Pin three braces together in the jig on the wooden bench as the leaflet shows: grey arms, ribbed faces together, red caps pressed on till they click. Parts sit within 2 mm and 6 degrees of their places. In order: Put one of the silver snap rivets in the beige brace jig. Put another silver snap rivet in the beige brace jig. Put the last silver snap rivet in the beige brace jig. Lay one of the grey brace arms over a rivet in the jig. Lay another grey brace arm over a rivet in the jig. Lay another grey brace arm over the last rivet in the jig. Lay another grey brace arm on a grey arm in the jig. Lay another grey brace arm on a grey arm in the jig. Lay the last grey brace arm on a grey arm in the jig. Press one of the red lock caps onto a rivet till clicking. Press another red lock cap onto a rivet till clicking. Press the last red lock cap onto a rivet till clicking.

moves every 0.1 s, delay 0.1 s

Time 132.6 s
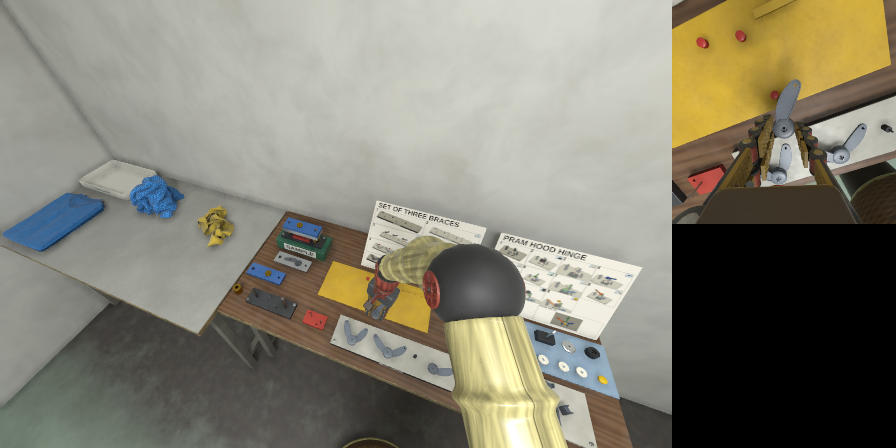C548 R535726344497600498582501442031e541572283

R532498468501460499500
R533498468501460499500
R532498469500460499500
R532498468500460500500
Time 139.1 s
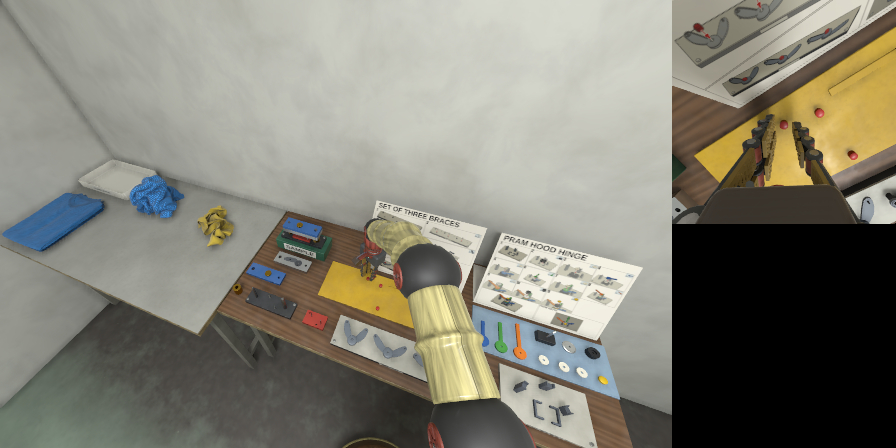C548 R531732389500600501563501423025e537598304

R500505498500500501500
R500508498
R500508498500500500475
R500506498
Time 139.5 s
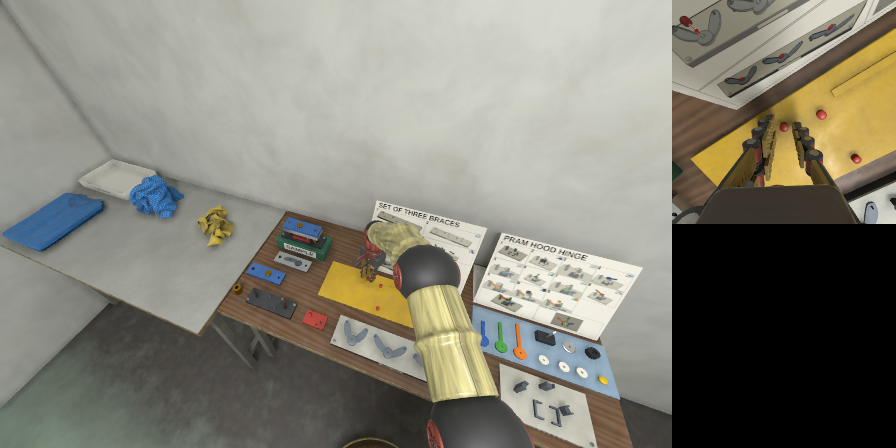C548 R531735389499600501563501423025e538600305

R500502499
hold
R500498498
hold
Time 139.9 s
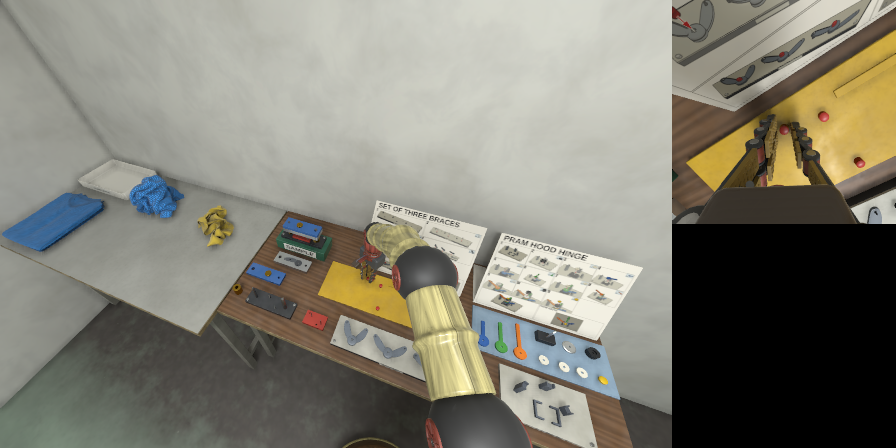C548 R531737389500600501563501423016e538602305

hold
hold
hold
R500496498
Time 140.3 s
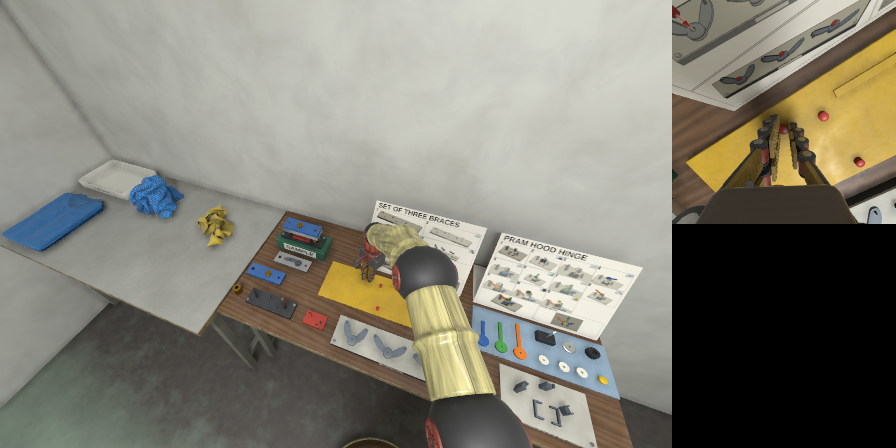C548 R531737389500600501563501423012e537602305

R500493497
R499487494
R497483488
R493480477500501500500
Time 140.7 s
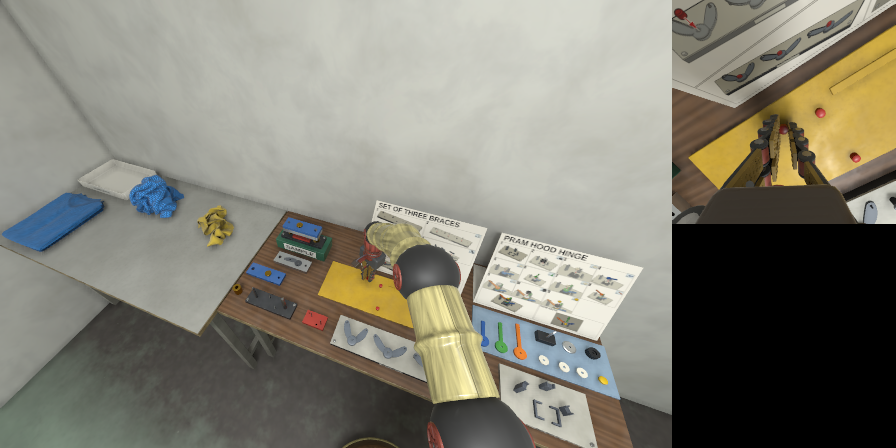C548 R530734387500600501563501423011e537599304

R490480466
R487483455500502500500
R484489447
R483494444499502500500
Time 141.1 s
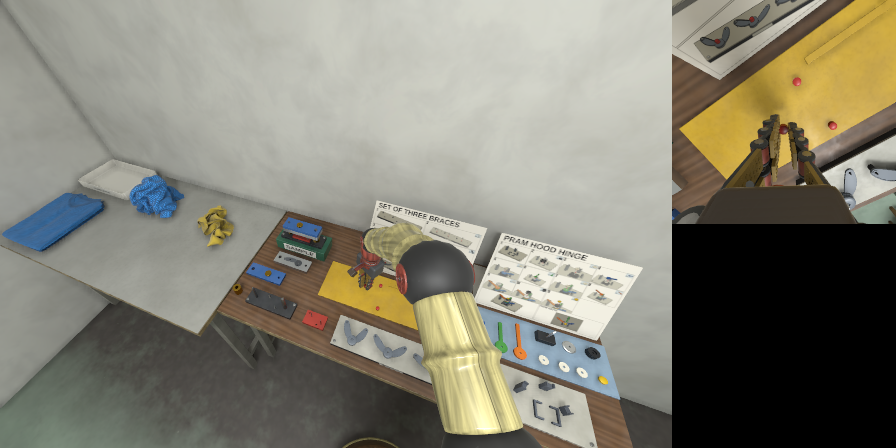C548 R525727372500600502562502421011e535586296

R483497443499502500500
R483498442499502501500
R483498443499502501500
R483499445499503500500
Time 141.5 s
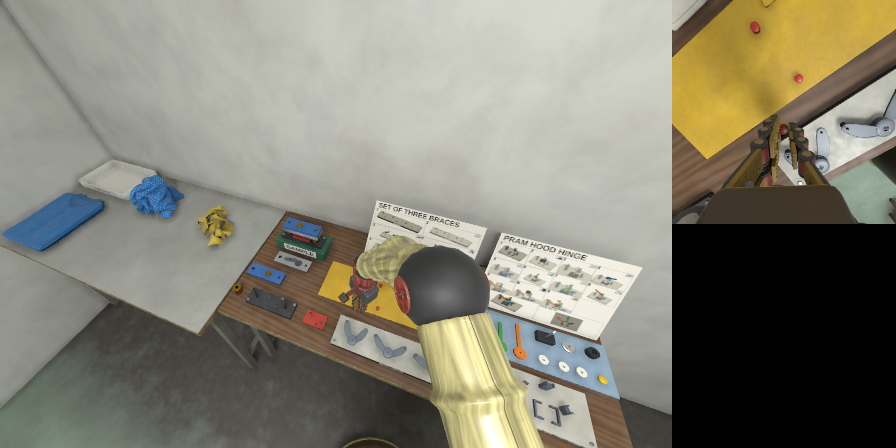C548 R518726348500600503559502420011e531575285

R484501449
R488501459499501500500
R492501470499501501500
R495501482
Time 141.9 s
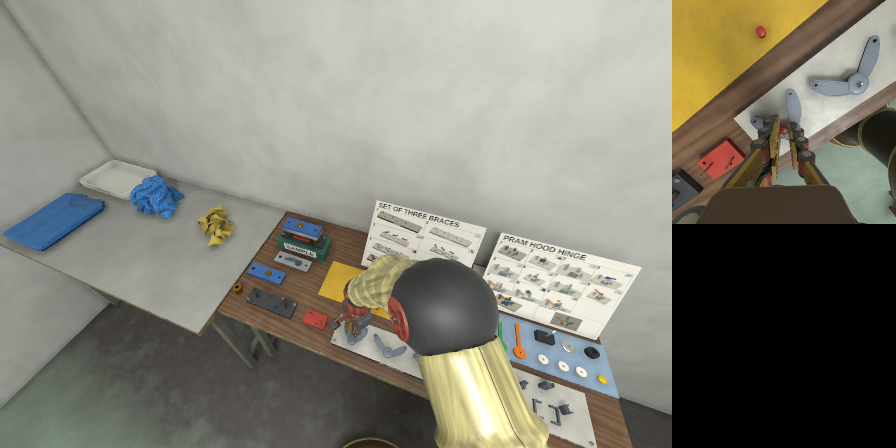C548 R512727329500600502557502418011e527569276

R498501491
R499500496
hold
R500498498
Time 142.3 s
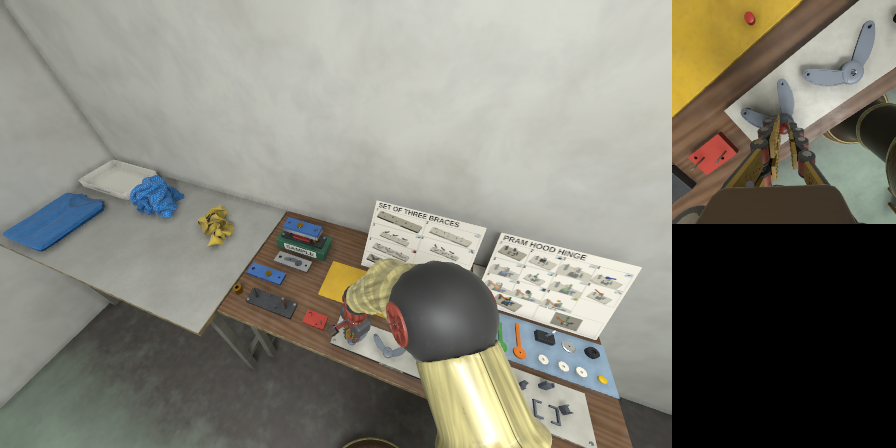C548 R511728326499600501557502418011e526568274

hold
hold
hold
R501499499500500499500
R501500500
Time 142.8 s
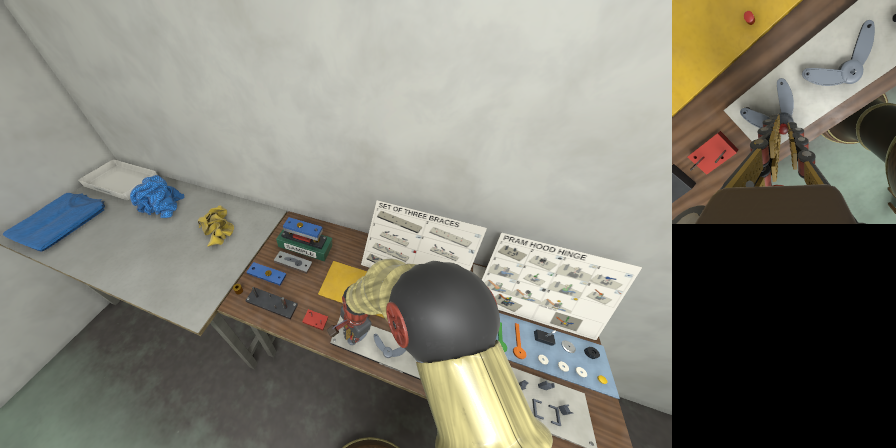C548 R511728326499600501557502418011e526568274

R500500499
R500501499
R500502498
R501503499
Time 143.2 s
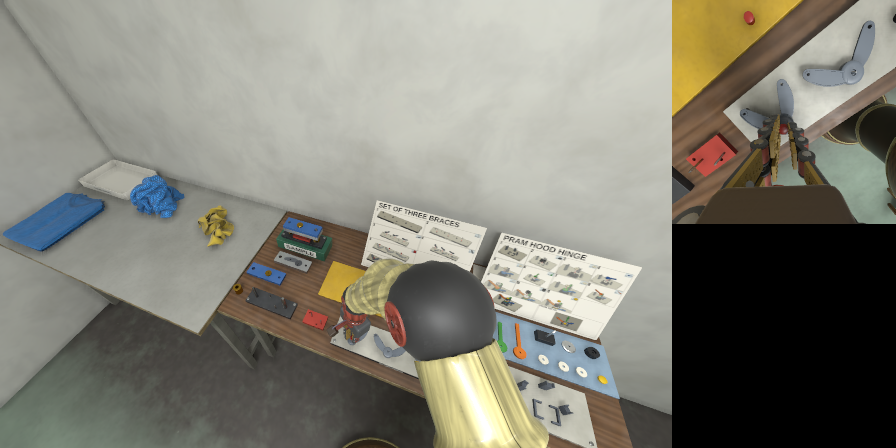C548 R511729326500600501557501418011e526569275

R500503499
R500503499
R500505498
R501507497
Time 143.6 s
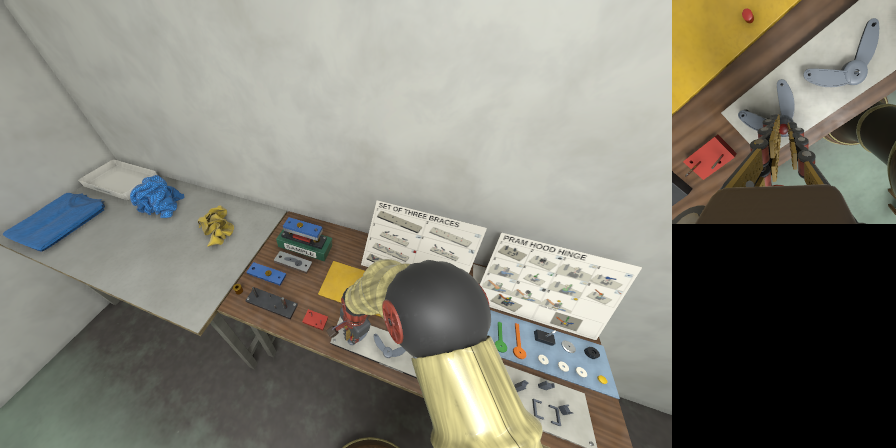C548 R511731326500600501557501418011e525570276

R501508497
R501509497
hold
hold
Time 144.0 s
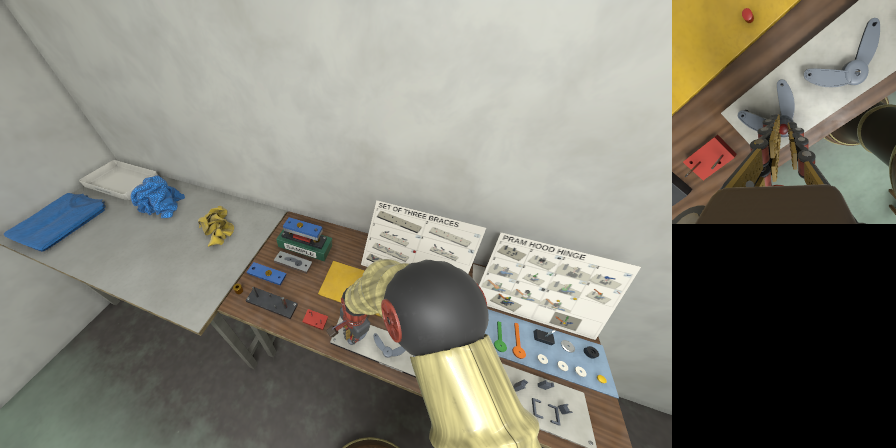C548 R511731327500600502557501418011e525571277

R501506497
R501502498
R501499498
R500496498
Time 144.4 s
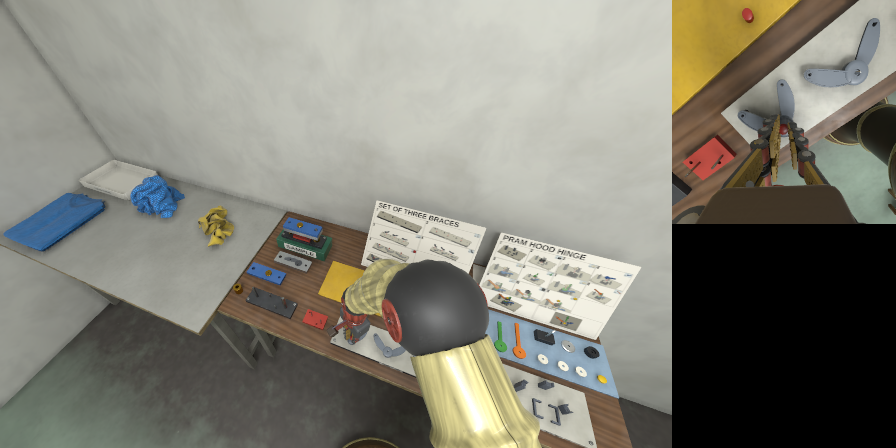C548 R511731327500600501557501418011e525570277

R500495498
R500495498
hold
hold
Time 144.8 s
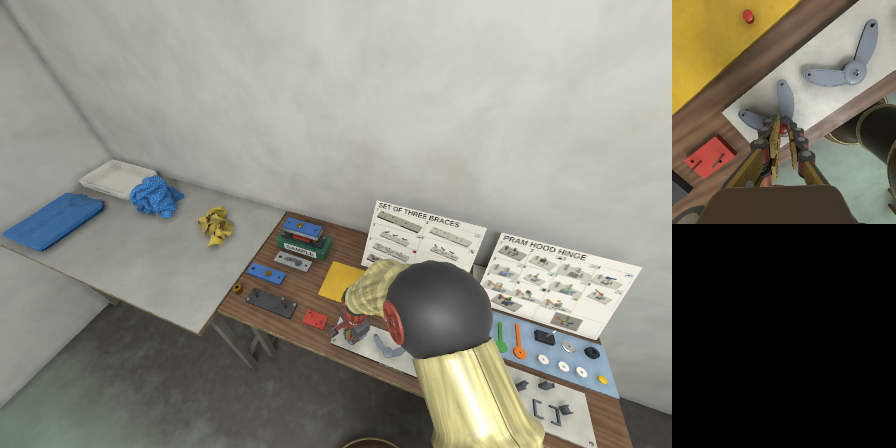C548 R511730326500600501557501418011e526569275

hold
R501499499
R501500499
R500501499
R500501499
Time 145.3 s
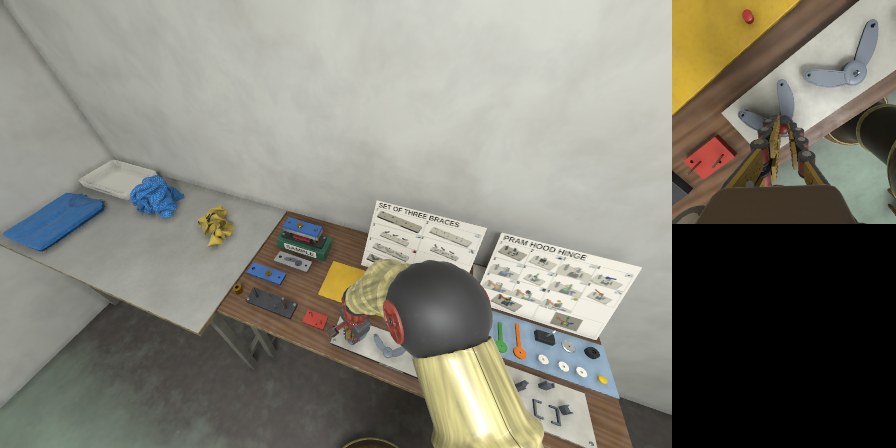C548 R511730326500600501557501418011e526570275

hold
R500500498500500500514
hold
hold
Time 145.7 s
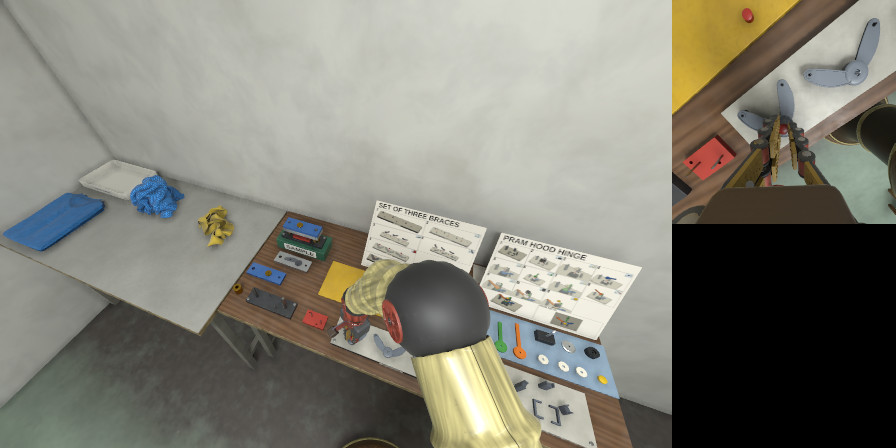C548 R511731326500600501557501418011e526570276

hold
hold
hold
hold
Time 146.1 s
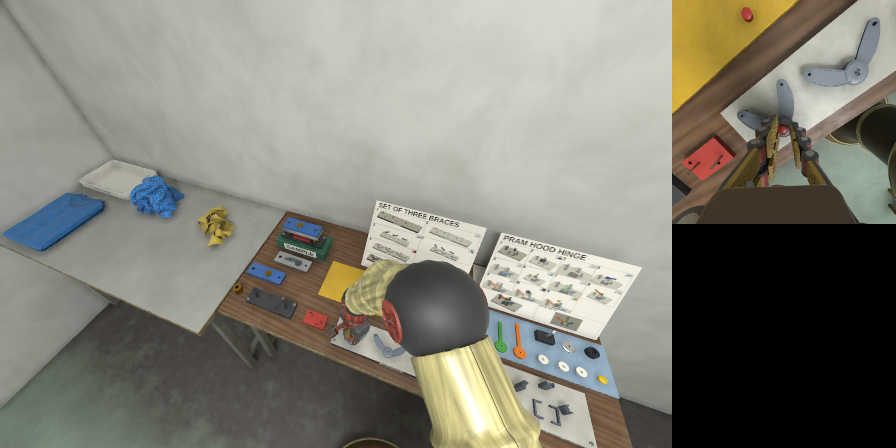C548 R511731326500600501557501418020e525570276

hold
R501499499
R501496499
R501493500
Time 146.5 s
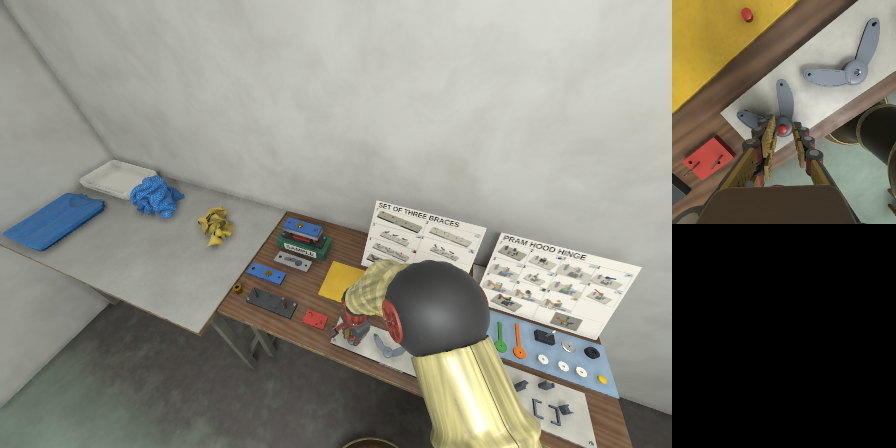C548 R511731326500600501557501418025e526570276

R503489503
R508487508500501500500
R518489519500504500500
R526494530500506500500
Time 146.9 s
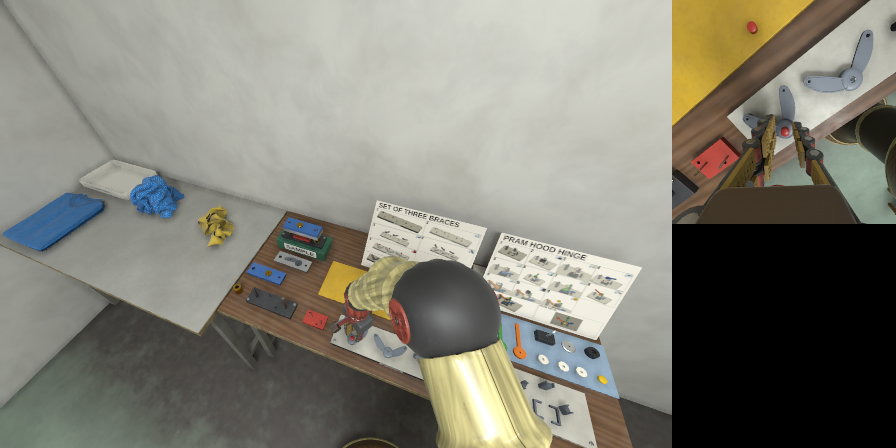C548 R514727329500600501556501417025e527568275

R533497537500506500500
R535499540500507500500
R535501540500507500500
R532503537501506499500
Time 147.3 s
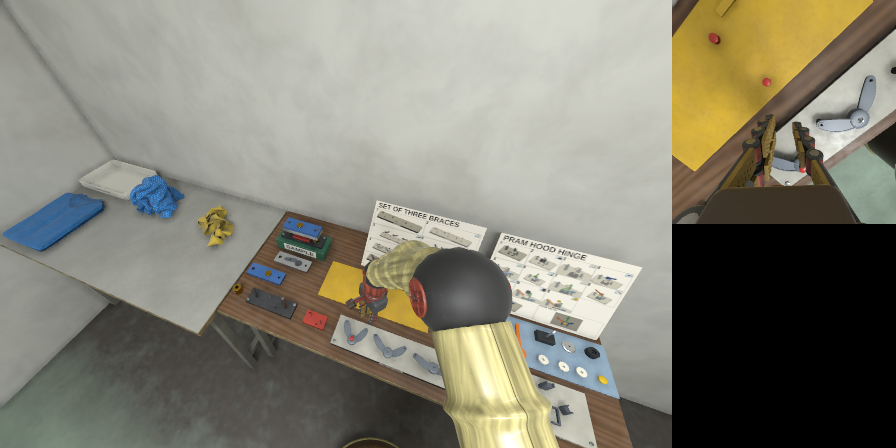C548 R528727345499600500547500412025e535572282

R525507527501505499500
R516510517
R508509507501502500500
R502506502
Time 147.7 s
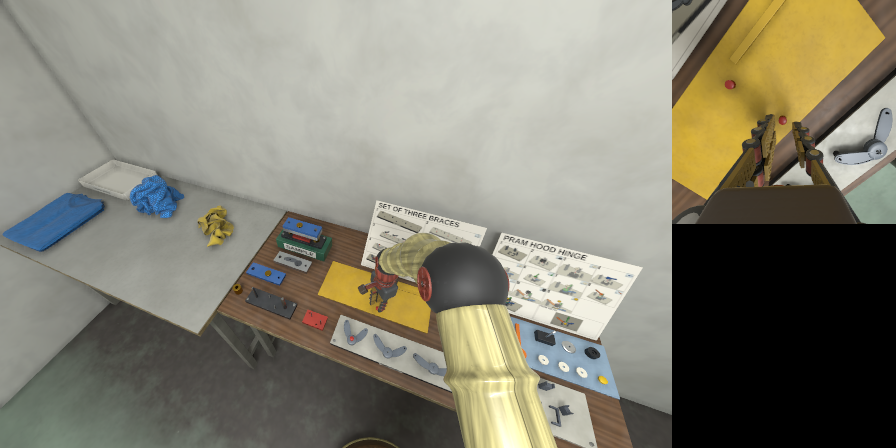C548 R537731356500600500542500409025e540579289

R500502499
hold
hold
R500498499
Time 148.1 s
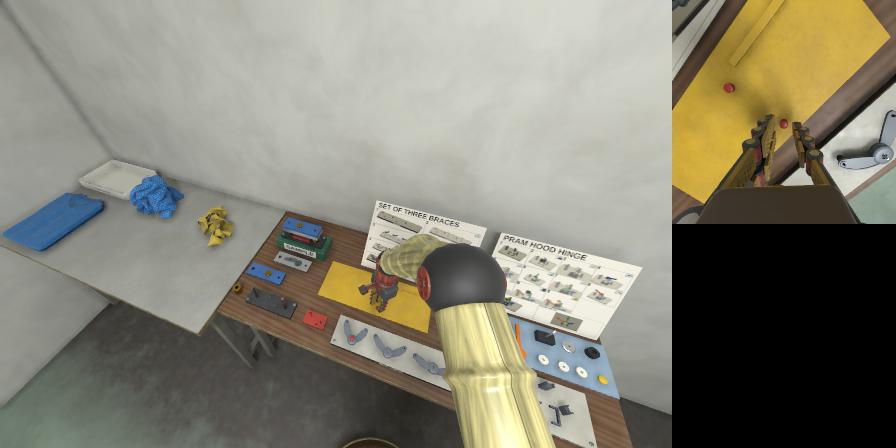C548 R537732356500600501541501409025e541581290

R500499499
R500501499
R500504499
R501507498
R501509498500500499475
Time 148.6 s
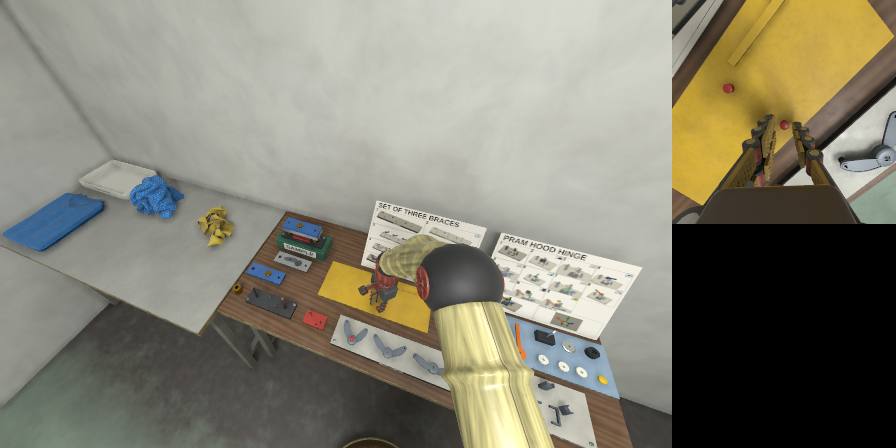C548 R537734357500600501541501409025e541582291

R500506498
R499502499
R500499499
hold
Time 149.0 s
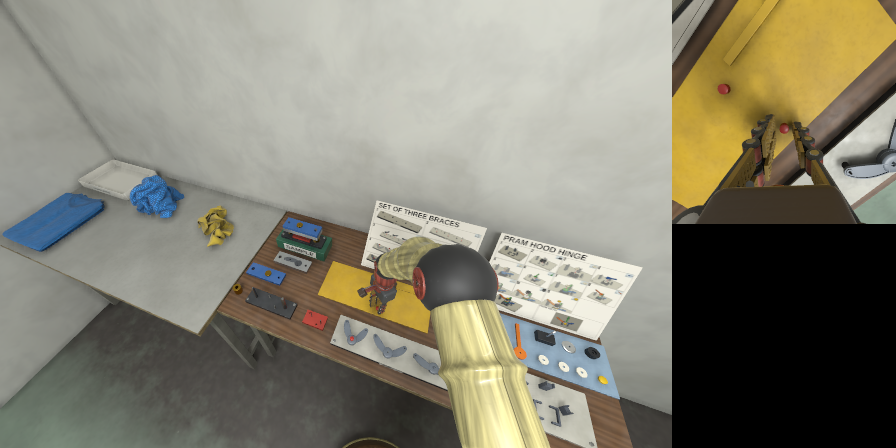C548 R537737356501600501541500409023e541584292

hold
hold
hold
hold
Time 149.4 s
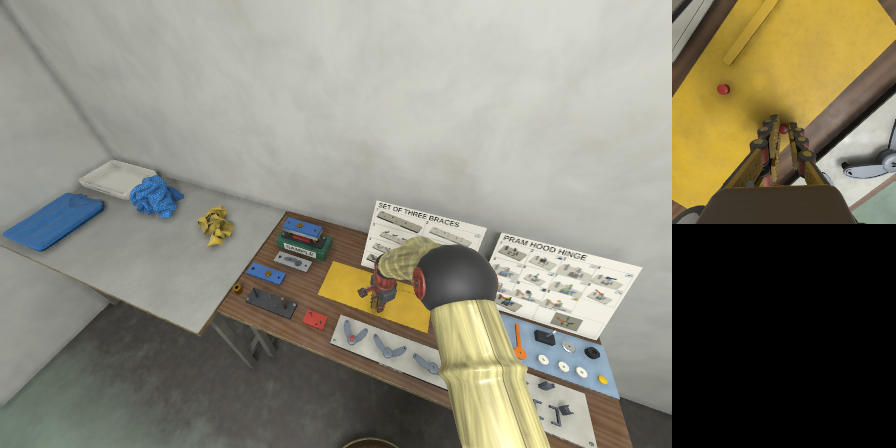C548 R537737356501600501541500409012e540584292

R500496498
R501493498
R501488494
R501483487500501500500
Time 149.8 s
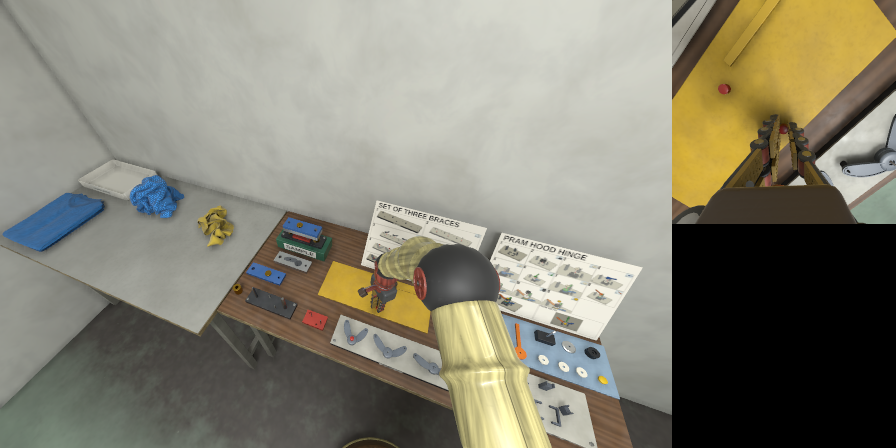C548 R537735356501600501541500409011e541583291

R502480476500503500500
R503480464500504500500
R505484453500505500500
R505489446500506500500
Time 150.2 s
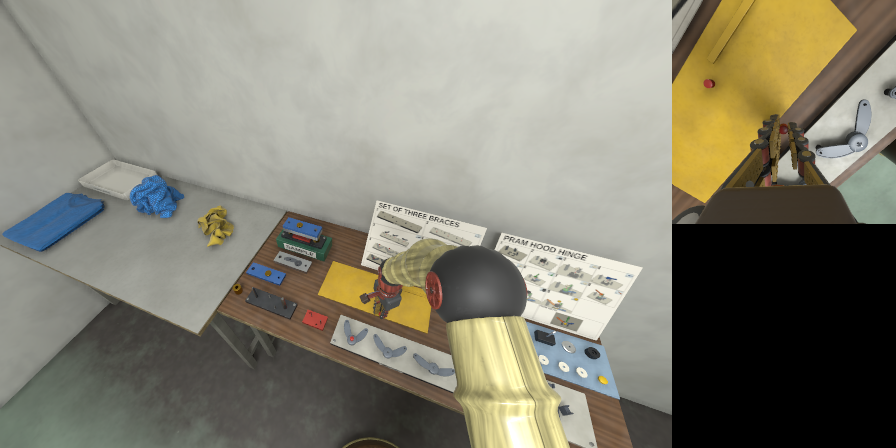C548 R538728344500600502537501407011e541574284

R505495445499507499500
R505499447499507499500
R504502457499505500500
R503502468499503500500
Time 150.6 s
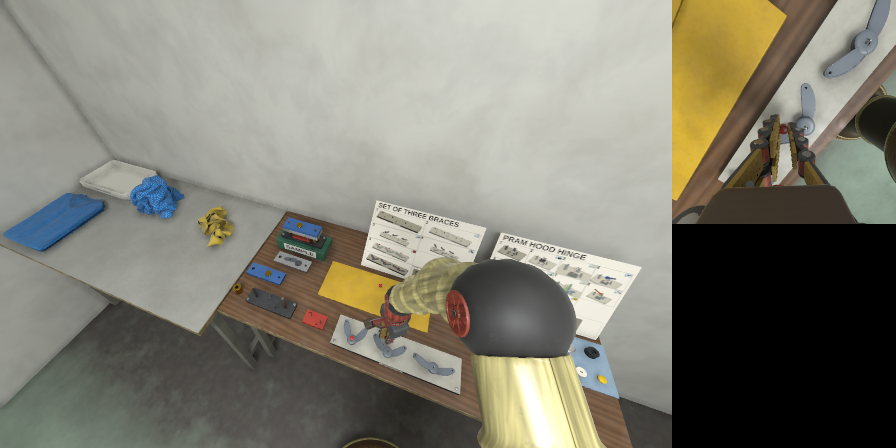C548 R541727323501600502528501404011e542566273

R502501481499502500500
R501500490
hold
hold
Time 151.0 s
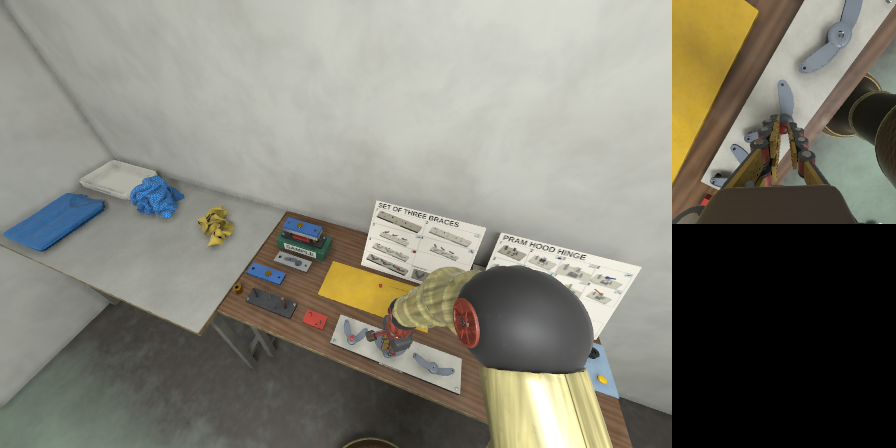C548 R541728316501600501525501403011e542564270

hold
R500499499
R500500499500501500500
R500501499
R500502499
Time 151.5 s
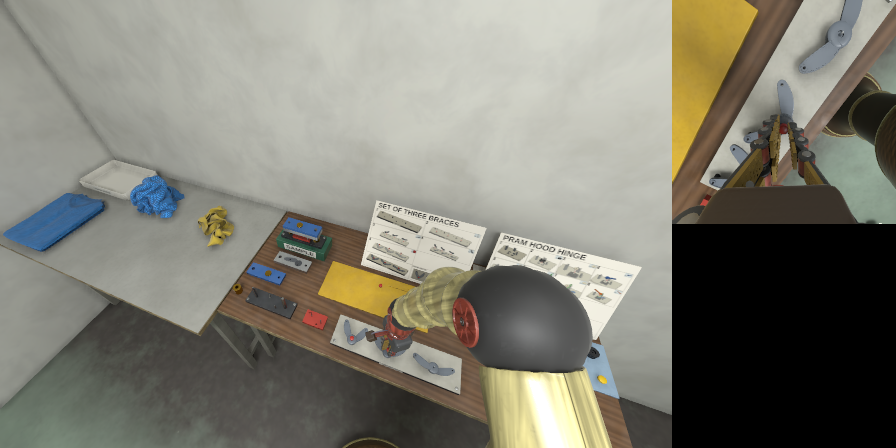C548 R541728316501600501525500403011e542564270

R500502499
R500503499
R500503498
R500504498
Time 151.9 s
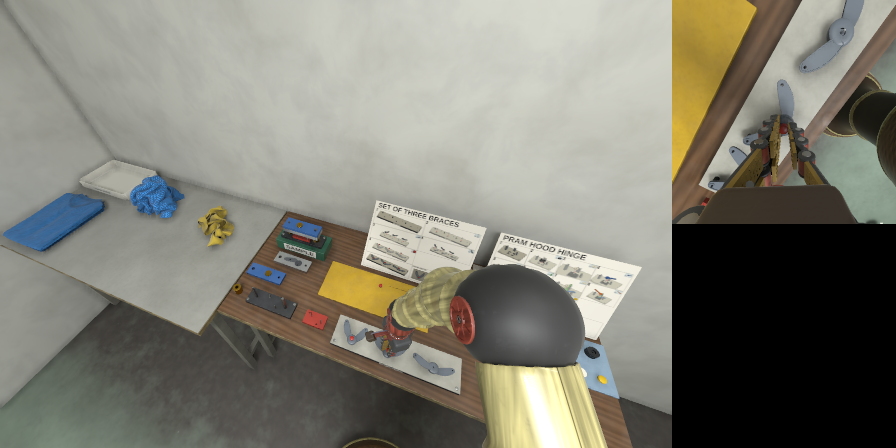C548 R541730316501600501525500403011e542566272

R500504498
R500507498
R500508497
R500509497
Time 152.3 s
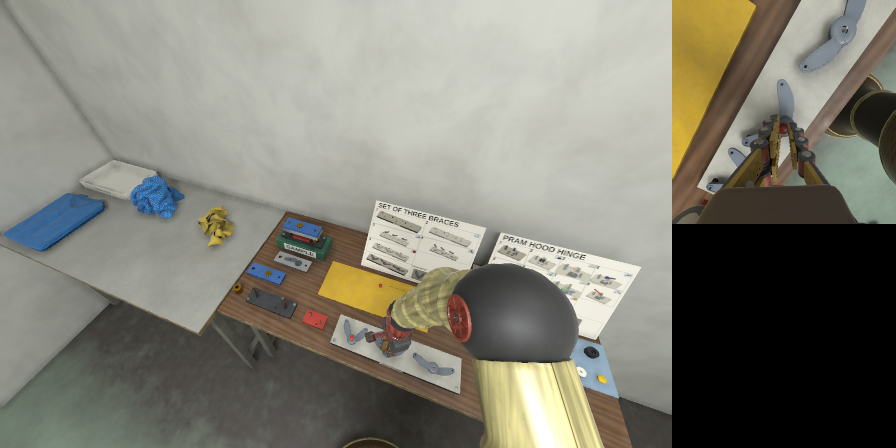C548 R541731317501600501525501403011e542567273

hold
hold
R500505498
R500502498
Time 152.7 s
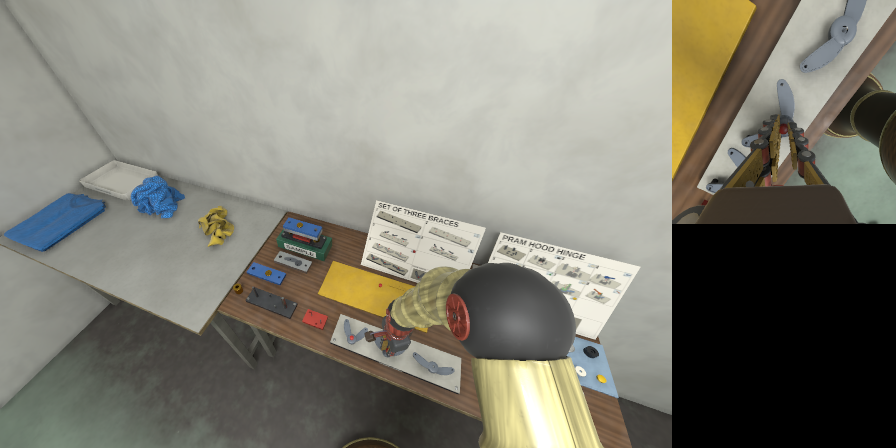C547 R541731317501600501525500403011e542567274

R500499498
R500496498
R500495498
R501495498
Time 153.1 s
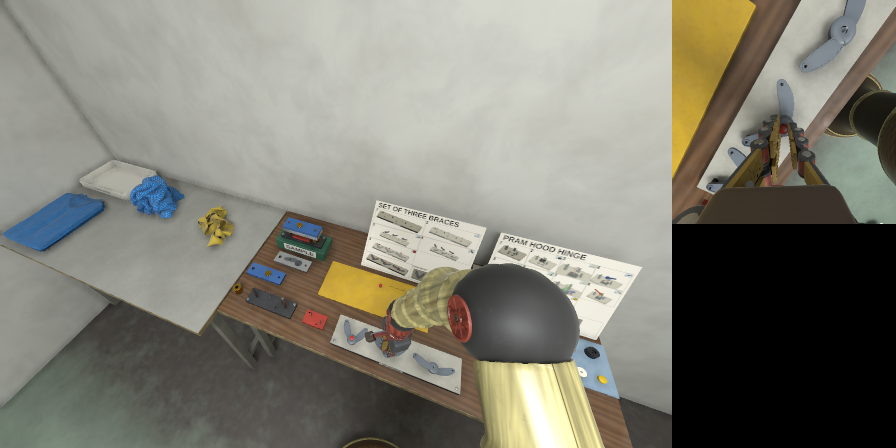C548 R541730316501600501525500403011e542566272

hold
R500497499
hold
hold
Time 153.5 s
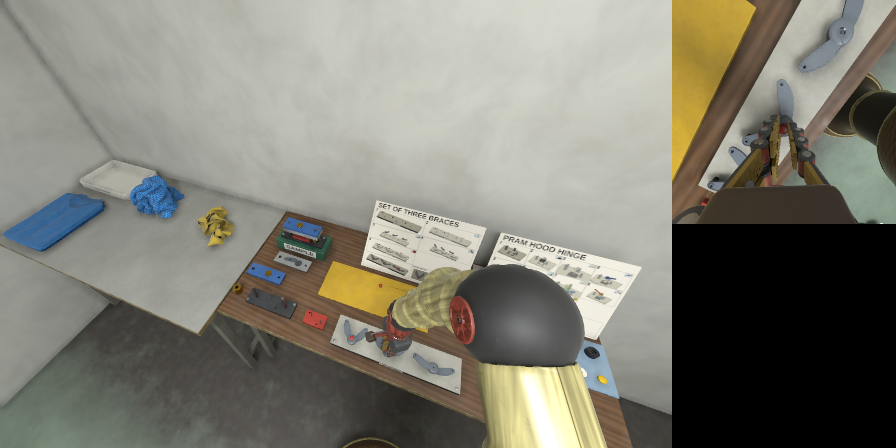C548 R541730316501600501525500403011e542565271

hold
R500500498
hold
R500501499
R500501499
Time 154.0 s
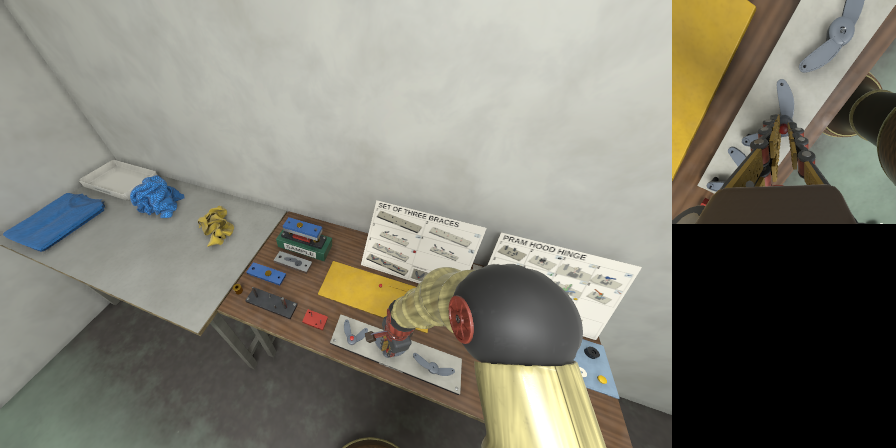C548 R541730316501600501525500403011e542566272

hold
R500500498500500500514
hold
hold
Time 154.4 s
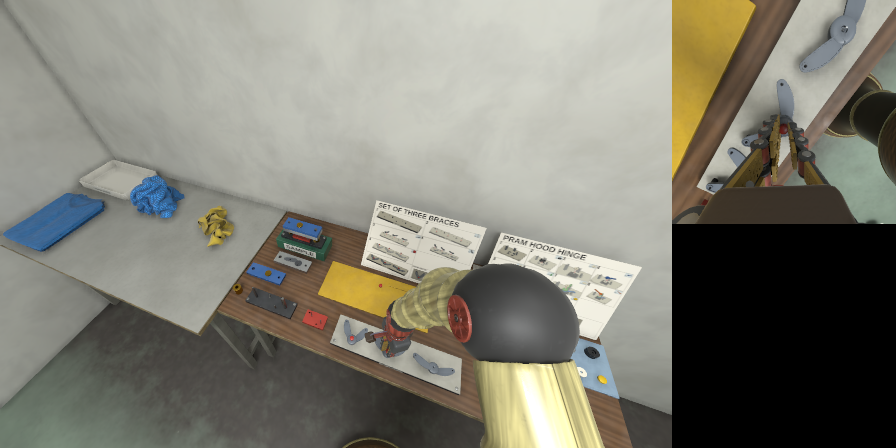C548 R541731316501600501525500403011e542566272

hold
hold
hold
hold
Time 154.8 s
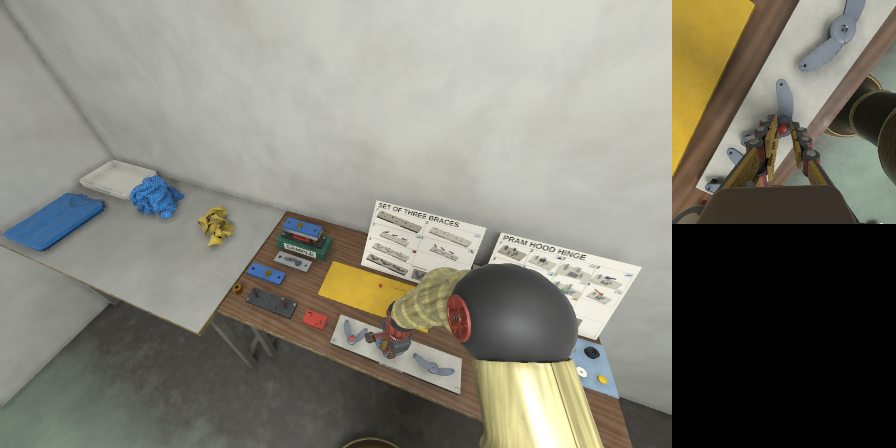C548 R541731316501600500525500403023e542566272

hold
R501498499
R501495499
R500491501
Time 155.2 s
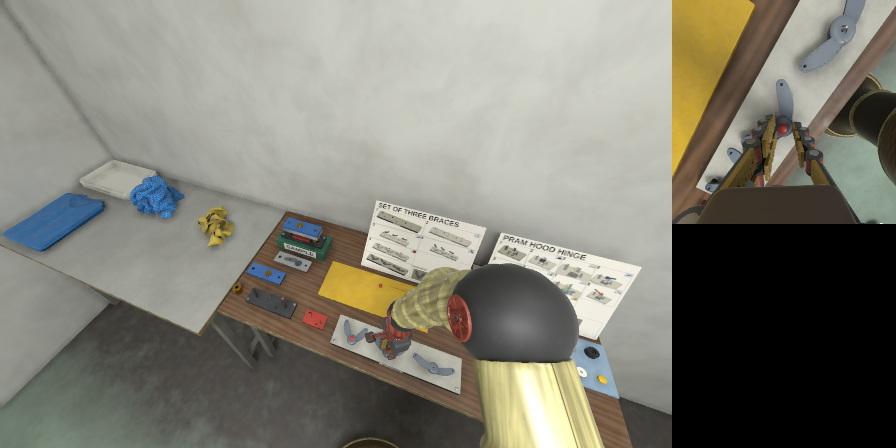C548 R541731316501600500525500403025e542566272

R500488509500499500500
R500487520500498500500
R501491537500497500500
R502495552501496500500
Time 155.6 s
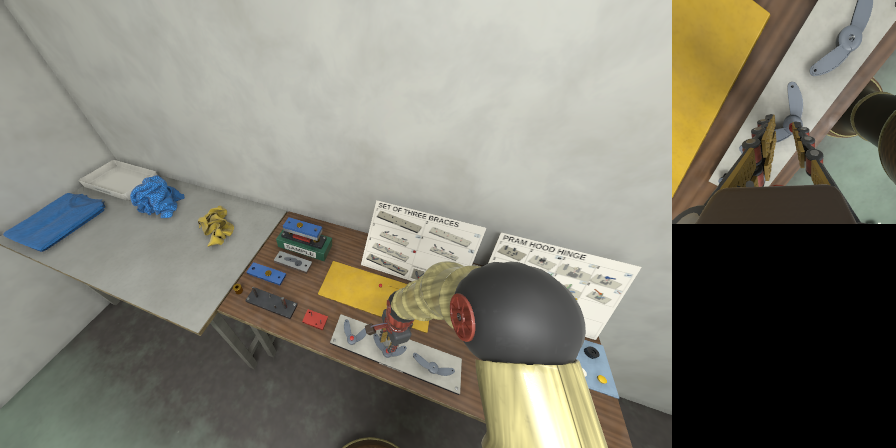C548 R541727322501600501527500404025e542565272

R502499560500496500500
R502499562500495500500
R502498562501495500500
R502498561501495500500
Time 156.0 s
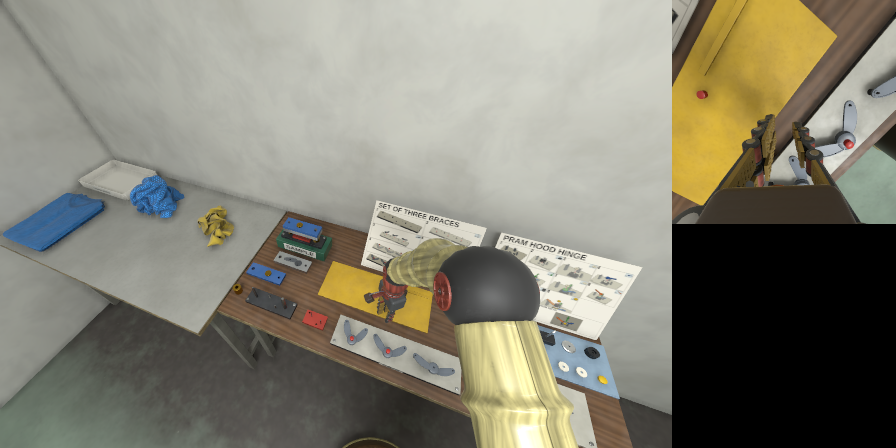C548 R542727348501600500533499406025e543572282

R503499561501495501500
R503502559501496501500
R502507548502497500500
R501510534502497500500
